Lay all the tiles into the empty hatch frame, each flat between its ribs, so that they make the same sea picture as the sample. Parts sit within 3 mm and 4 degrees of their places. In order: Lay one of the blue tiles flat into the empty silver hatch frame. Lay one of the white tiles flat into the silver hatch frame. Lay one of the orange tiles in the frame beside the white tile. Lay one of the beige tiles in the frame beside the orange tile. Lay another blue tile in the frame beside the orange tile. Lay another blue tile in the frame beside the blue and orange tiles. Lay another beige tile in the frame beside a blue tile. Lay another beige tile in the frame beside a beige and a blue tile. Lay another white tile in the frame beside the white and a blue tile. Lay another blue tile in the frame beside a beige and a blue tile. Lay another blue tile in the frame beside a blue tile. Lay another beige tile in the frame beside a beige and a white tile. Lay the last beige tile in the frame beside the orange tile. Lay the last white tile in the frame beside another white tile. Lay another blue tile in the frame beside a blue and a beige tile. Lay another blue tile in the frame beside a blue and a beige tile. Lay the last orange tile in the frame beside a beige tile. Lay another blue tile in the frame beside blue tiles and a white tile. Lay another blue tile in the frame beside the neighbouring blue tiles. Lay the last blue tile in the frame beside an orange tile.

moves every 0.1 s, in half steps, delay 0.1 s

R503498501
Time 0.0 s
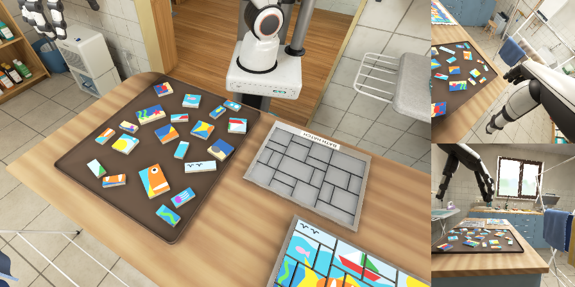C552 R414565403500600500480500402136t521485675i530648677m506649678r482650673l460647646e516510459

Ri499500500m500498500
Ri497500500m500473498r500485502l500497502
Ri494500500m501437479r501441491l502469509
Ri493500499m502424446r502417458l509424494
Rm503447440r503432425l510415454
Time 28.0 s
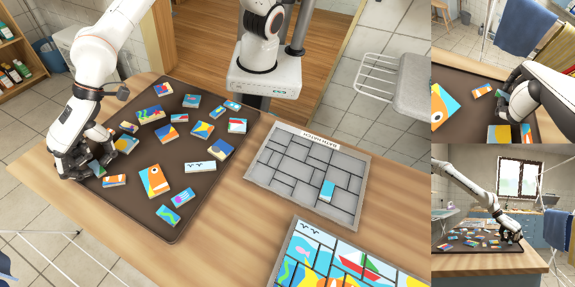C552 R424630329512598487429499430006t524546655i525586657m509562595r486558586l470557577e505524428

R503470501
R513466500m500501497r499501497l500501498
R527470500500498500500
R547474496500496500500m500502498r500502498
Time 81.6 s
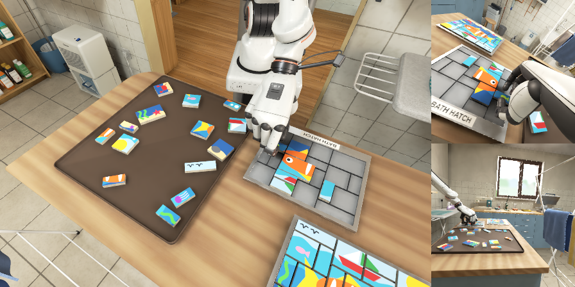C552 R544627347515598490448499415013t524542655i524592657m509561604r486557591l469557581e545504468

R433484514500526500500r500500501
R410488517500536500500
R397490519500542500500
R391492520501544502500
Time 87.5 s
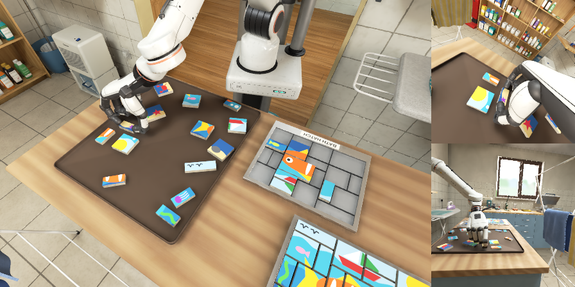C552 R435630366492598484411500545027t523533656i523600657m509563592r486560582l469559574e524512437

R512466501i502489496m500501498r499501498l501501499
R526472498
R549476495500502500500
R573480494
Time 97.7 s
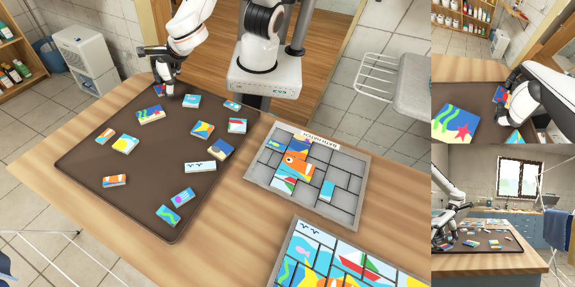C552 R454630412484598492455500589030t522531657i523602658m509562606r486557594l469555585e535506454

Rt501503498i500498498
Rt501505498i500496498
R500498500t500500499i500500499
Rt500503500i500497500m500500499r500500498l501500499
Rm500500496r500501497l501501497
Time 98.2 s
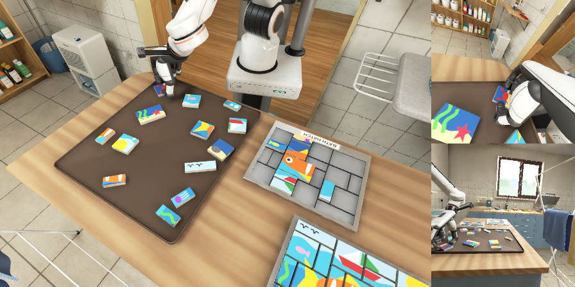C552 R454630412484598492455500589027t523533656i523600657m509562606r486557594l469555585e535506454

Rt501504498i501496498m500500495r500500496
Rr500501496l500501497
Rm500500498
Rt500505498m500500498r500501498l500500498
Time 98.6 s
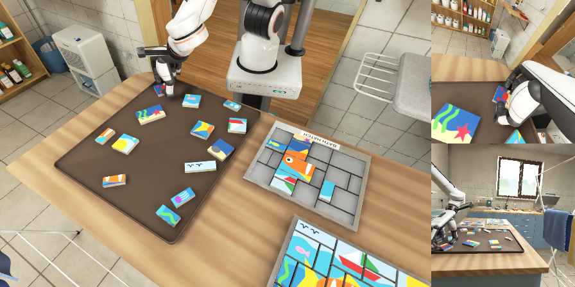C552 R454630412484598492455500589027t523533655i524600656m509562601r486558589l470556581e535506454

Rt500505499i500496499
Rt500502500i500498500m500500501l501500500
Rt500499500i500501500r500500501l500500501
Rt500498500i500501501
Rt500497500i500502503
Rt499497501i499502504
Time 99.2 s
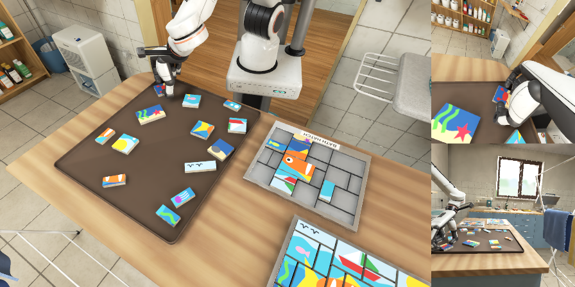C552 R454630412484598492455500589027t523532655i523600656m509562600r486558589l469556580e535506454

Rt500498501
Rt500499502i500501500
Ri500500498m500500503r500499502l501500502
Rt500501501m500500504r500500503
R500498500t500505498i500497497m500500504r500499504l501499504
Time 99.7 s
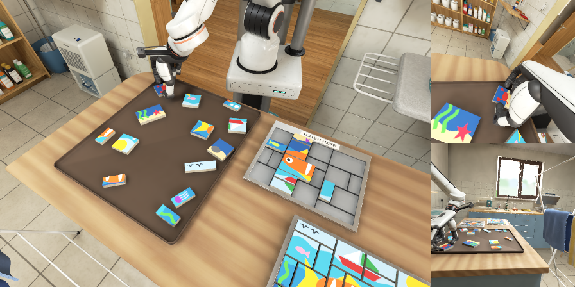C552 R454630412484598492455500589032t523529657i523603659m509562601r486558590l469556581e535506454

Rt501506497i501495498
hold
Rt499498501i500499499
Rt500503501i501495498m500500499r500500499l500500499
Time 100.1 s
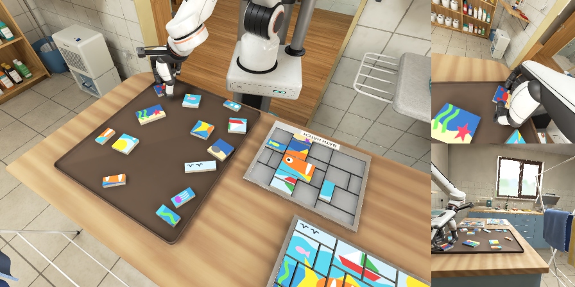C552 R454630412484598492455500589027t524533655i523600657m509562605r486557594l470555585e535506454

Rt500508499i501491497m500499495r500500496l501500496
Rt501512497i502488496
Rm500500495r500500496l501501496
Rm500500495r500500496l501501496
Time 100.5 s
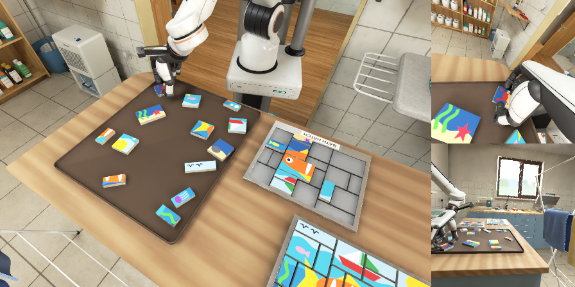C552 R454630412484598492455500589027t523532656i524599656m509561601r486557590l470555581e535506454

Rr500500496
Rm500500496r500501496l500501497
R501498502m500500496r500501496l500501497
R501486502
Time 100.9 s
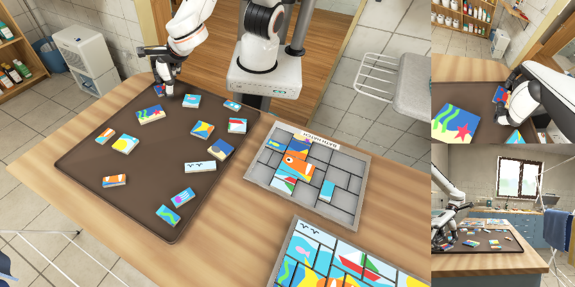C552 R454630412484598492455500589027t523532656i524599656m509562595r486557585l470557577e535506454

R502472499t501513496m500501496r499501497l500501497
R508468494
R520472487500496500500m500501497r499502498l500501498
R540478477500492500500
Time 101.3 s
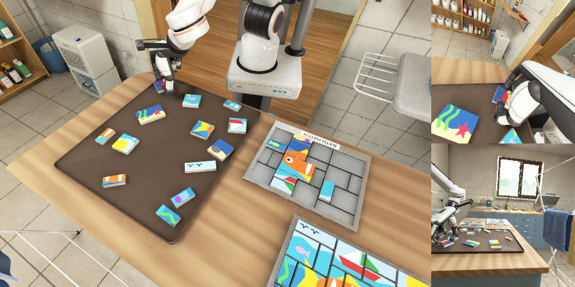C552 R456625411484598492455500589027t523532657i524599656m509563590r486558581l469558573e537505457

R560482467500490500500
R578488456500486500500m500501499r500502499l500501499
R591494449500484500500
R594498446499484498500
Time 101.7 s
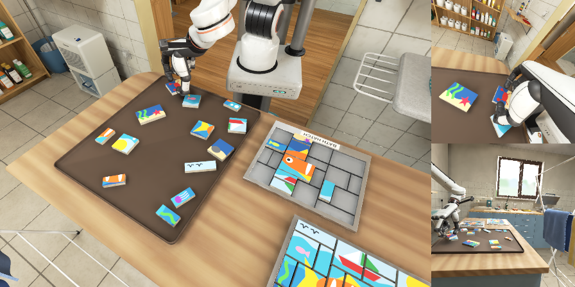C552 R470621402484598491447499585028t523532657i524599656m509564589r486560580l469559572e542505461

R595500445498482496500
R599500443498482496500
R599500443498482496500
R599500443498482496500
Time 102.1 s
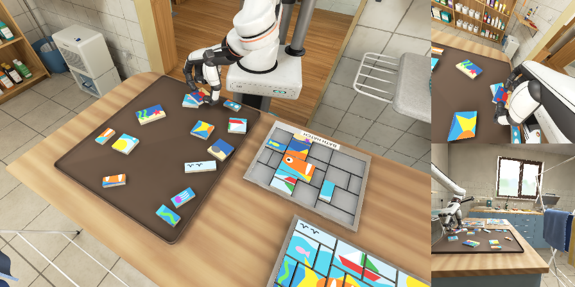C552 R492621390485598489436499577028t523532657i524599656m509564589r486561580l469560572e544505461

R595500445500482496500
R595500445500482496500
R597502444498482496500
R596500442498482496500
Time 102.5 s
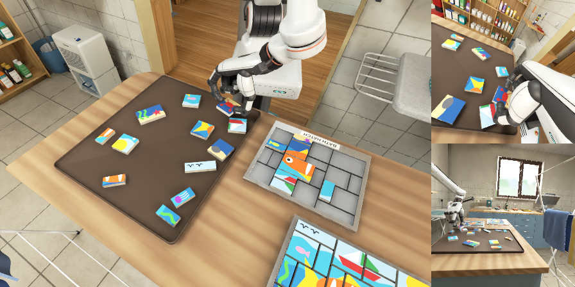C552 R513621377486598487427499568028t523532657i524599656m509564589r486561580l469560572e545505455

R596500442498482496500
R597502444498482496500
R595504445498484496500
R581506452498486496500
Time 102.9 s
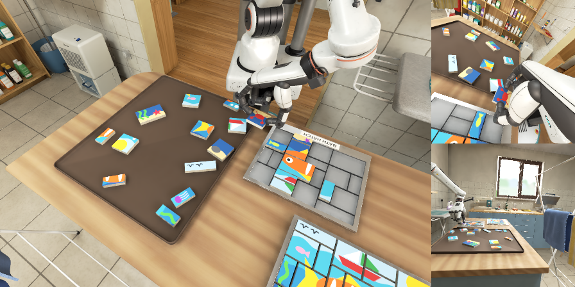C552 R535621365488598486419499558028t523532657i524599656m509564589r486561580l469560572e550507446

R569508458498486496500
R546510472498490496500
R526510485498494496500
R510508493
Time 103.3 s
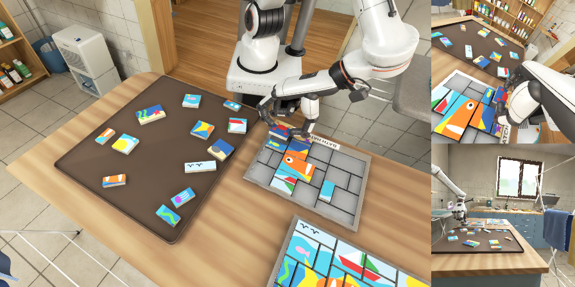C552 R548623357490598485415499552028t523532657i524599656m509564589r486561580l469560572e555510438

R502508499
hold
R499502503
R498500501
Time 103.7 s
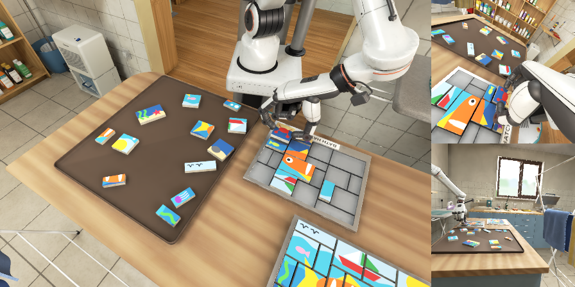C552 R549625356491598484414500551028t523532657i524599656m509564589r486561580l469560572e556510437

R498500501
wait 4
R497496504
hold
hold
